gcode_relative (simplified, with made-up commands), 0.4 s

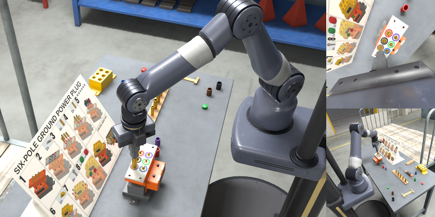R 440 362 996, -1 0 -100, -71 -70 1, 0. Base. Camera 187 1100 1893, 17 -72 -68, -96 -27 4

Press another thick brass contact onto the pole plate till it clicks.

G91 G1 X4.1 Y-35.9 Z12.3 A-0.2 B0.1 C0.0 S31.0
